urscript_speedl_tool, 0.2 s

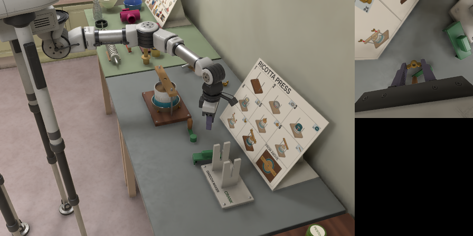R 131 921 1099, 0 100 -1, -26 -1 -97, 36. Base. Camera 989, 0 63 78, 100 0 0

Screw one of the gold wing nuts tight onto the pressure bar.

speedl(in_tool([-0.136, -0.055, -0.184, 0.00, -0.01, -1.63]), a=5)
rq_move(189)
set_base([0.000, 0.000, 0.00])
